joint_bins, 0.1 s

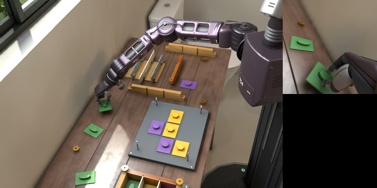R joints 86 43 -120 62 80 -27 35, 640 -309 51, 0 0 -100, 100 -2 0, 8, tips 13 24 104, 14 51 106, 5 37 54, -8 35 48, -18 34 44. Torso joints 691. Base. Camera 615 807 1076, -10 -74 -67, -98 20 -7

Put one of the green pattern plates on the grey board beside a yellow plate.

128 135 131 141 138 130 100 0 128 128 128 128 128 128 128 128 128 128 128 128 128 128 128 128 128 128 128
